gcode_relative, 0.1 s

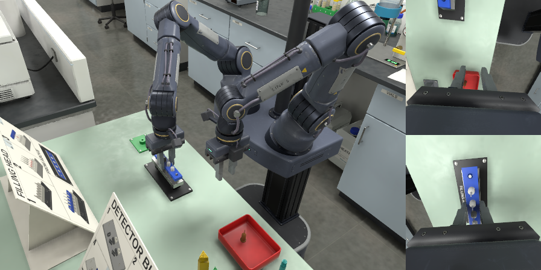R 486 35 70, 0 0 -100, 100 4 0, 25. L 400 232 151, 0 0 -100, -100 -4 0, 34. Base. Camera 803 745 778, -43 -67 -61, -85 52 2

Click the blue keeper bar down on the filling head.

T1 G91 G1 X-0.2 Y0.0 Z0.6 A0.0 B0.0 C0.0 S0.3
T2 G91 G1 X-0.4 Y0.1 Z0.1
